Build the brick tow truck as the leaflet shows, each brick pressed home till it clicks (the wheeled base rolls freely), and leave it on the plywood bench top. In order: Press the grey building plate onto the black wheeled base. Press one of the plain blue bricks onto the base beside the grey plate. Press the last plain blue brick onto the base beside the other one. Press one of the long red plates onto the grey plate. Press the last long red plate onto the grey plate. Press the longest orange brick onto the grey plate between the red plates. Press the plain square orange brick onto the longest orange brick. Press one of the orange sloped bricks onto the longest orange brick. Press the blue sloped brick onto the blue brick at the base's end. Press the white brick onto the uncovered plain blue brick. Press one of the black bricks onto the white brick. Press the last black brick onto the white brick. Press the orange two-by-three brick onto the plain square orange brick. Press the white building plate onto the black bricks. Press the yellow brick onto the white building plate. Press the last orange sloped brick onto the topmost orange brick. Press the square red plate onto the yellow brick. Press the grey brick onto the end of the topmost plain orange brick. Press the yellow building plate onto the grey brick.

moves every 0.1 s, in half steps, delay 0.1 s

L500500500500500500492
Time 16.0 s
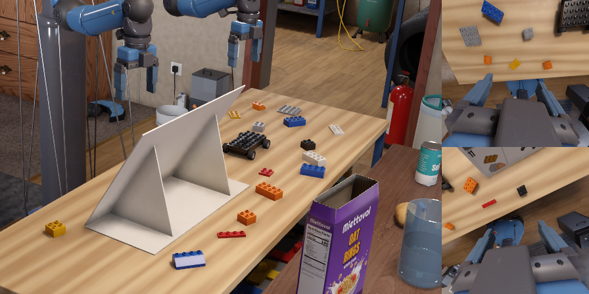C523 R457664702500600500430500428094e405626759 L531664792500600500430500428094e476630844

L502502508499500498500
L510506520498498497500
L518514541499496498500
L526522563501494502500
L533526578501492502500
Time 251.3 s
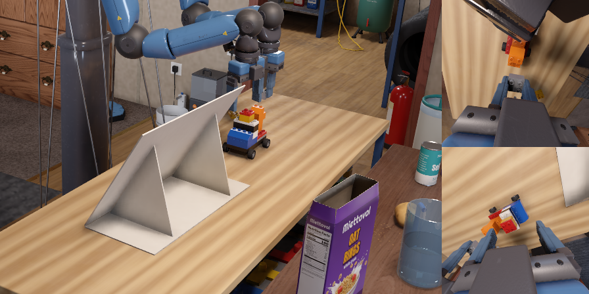C523 R529672720504600508433509426086e451634729 L544673751500600500411500545031e493635809

R495504491501436490500 L499516482
R496504493501434490500 L499522491
R496502493499434491500 L499516498
R495502491499436491500
R495502491498436489500
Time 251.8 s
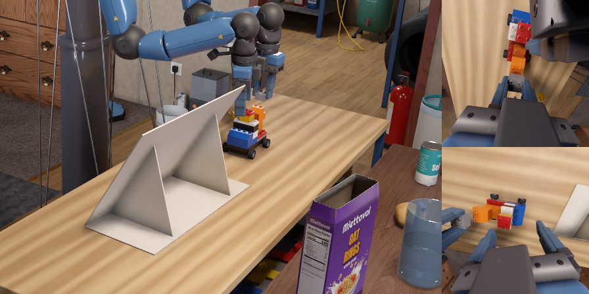C523 R528673718506599512489513401086e449635728 L543674746500600500412500547031e494634806

R495502491500436488500
R495502491500436488500 L500500500
R496506493497436488500
R496508493497436488500 L500500500500502500500
R496514493497436488500
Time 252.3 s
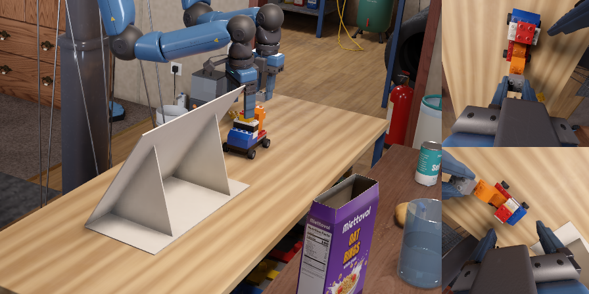C523 R527674716509598516549509413086e447635727 L543674746500600500412500547031e494634807

R498522497497438488500
R501538502498448489500
R502548503499460491500
R501544506499478494500
R501530506
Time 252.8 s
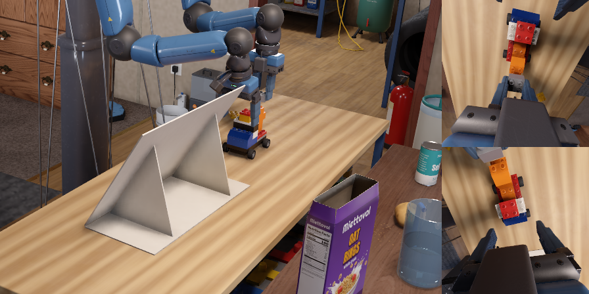C523 R527682715510598519586501449086e445636727 L544674746500600500412500548031e494634807

R502514503499498498500
R501504502
hold
hold
R501506502
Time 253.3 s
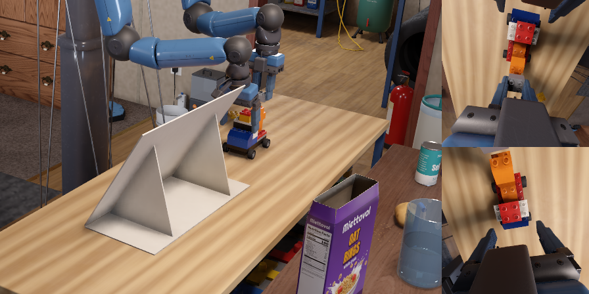C523 R527686716511598519588500453086e445636727 L544674746500600500412500548031e494634807

R502516503
R504528507500498500500
R505536509
R505536509
R503532505500500500460
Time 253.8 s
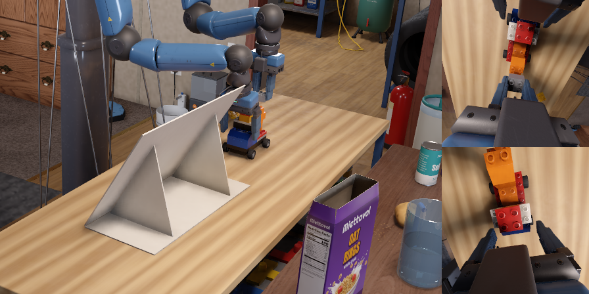C523 R528693718510598519589500453086e445636728 L544674746500600500412500548031e494634807

R500522504500500500460
R500512504500500500460
hold
R500500500
R500500500500500500460
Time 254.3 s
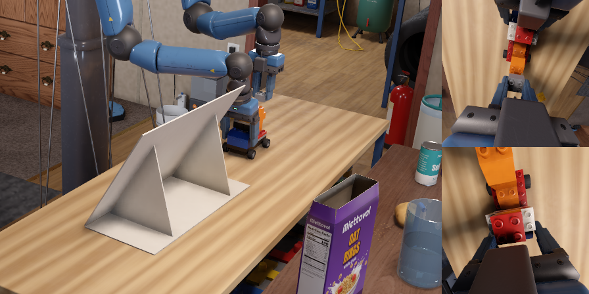C523 R529698719510598519589500453070e446636728 L544674746500600500412500548031e494634807

R500500500500500500460
R500500500500500500490
R500502500500500500490
R500502500500500500490
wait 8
L504502502
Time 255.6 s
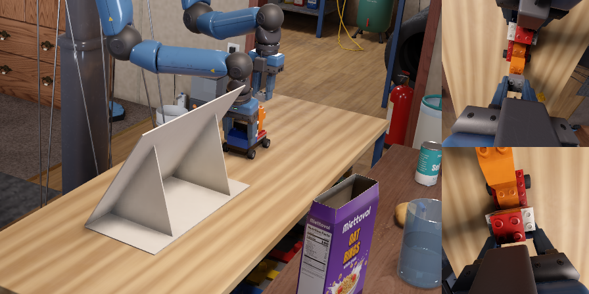C523 R529698719510598519589500454063e446636728 L543674746500600500412500548031e494634807

L505504504
L503512505
L501520502
L500522500
L499520498
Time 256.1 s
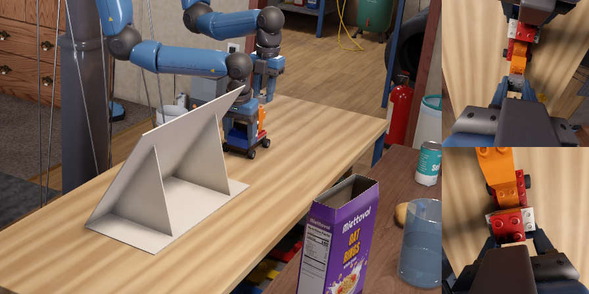C523 R529698719510598519589500454063e446636728 L544677747500600500412500548031e494634807

L498516497
L498514497
L497512499
L498508501
L502506499
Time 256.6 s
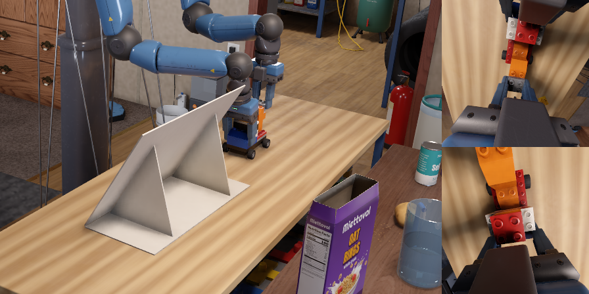C523 R529698719510598519589500454063e446636728 L544681747500600500412500548031e493634808

hold
R503502501 L501508497
R504502502502500499500 L498510497
R504504502 L496512498498500501500
R505504504 L496514498
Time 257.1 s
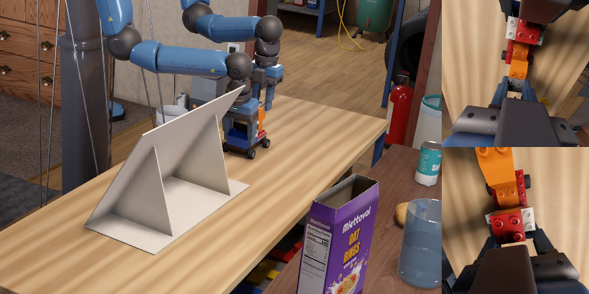C523 R529698719510598519588500453063e446635728 L544683747500600500412500548031e493634807

L496514498
L496514498499500503500
L498510497
R504502502 L499504498
hold
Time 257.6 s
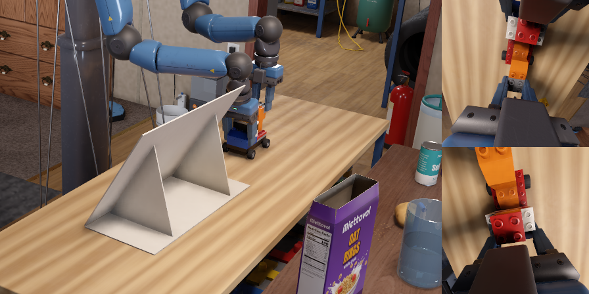C523 R529698719510598519588500453063e446635728 L544683747500600500412500547031e493634808

hold
hold
hold
L499502498500500500510
L500500500500500500507
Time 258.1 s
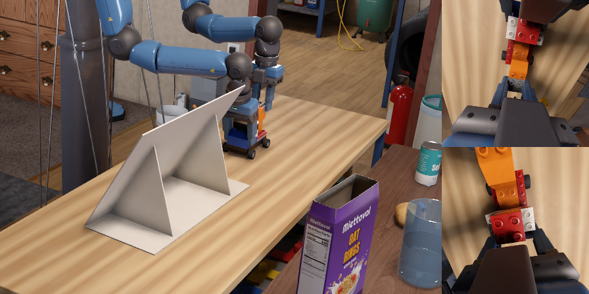C523 R529698719510598519588500453063e446636728 L544683747500600500412500547031e493634808

L500498500
hold
hold
L500498500500500500529
L500484500
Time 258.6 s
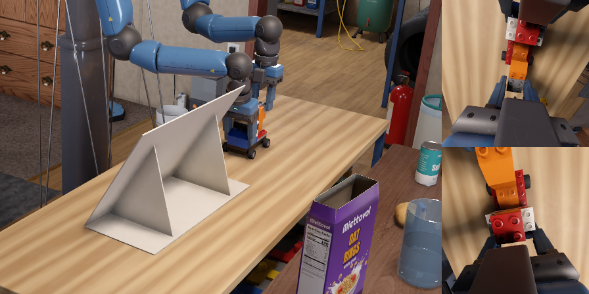C523 R529698719510598520588500453063e446636728 L544683747500600500412500547038e493634808

L499468503500502500500
L494456517500510500500
L489454539501520502500
L480484563501534502500
L473518584500544500500
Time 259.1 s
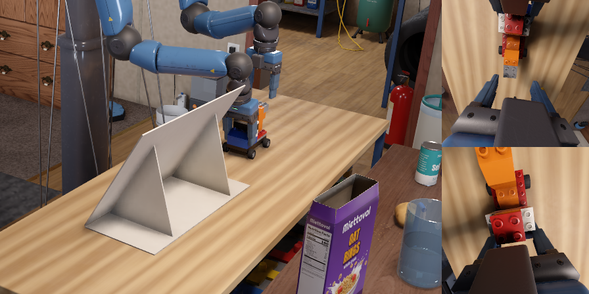C523 R529698719510597520589500453063e446635728 L542673753500600500418500557070e492635810

L468534594500548500500
L468536594500550500500
L469536591502550499500
L470536590502548499500
L470536590500548500500
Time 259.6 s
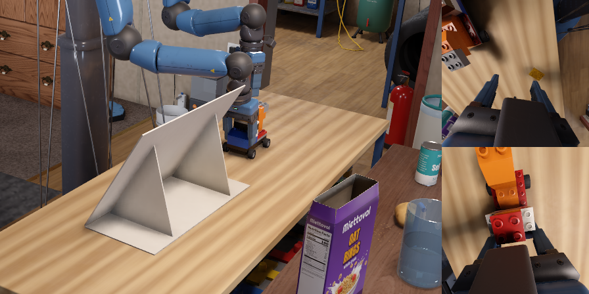C523 R529698719510598520589500453063e446635728 L533682778500600500452500588070e476638828

L472538585501546502500
L478546564503534501500
L487550540502522499500
L494544517
L499530505
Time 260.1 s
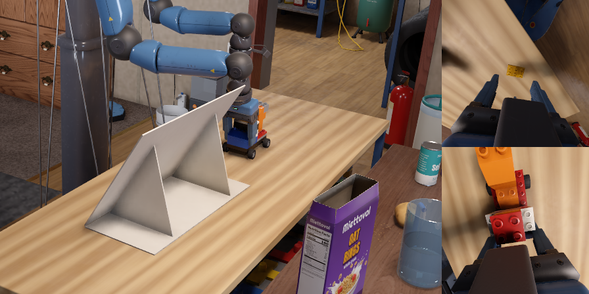C523 R529698719510598520588500453063e446635728 L527694796500600500482500598070e460636838

L500514500500500500500
L502504499
hold
hold
hold
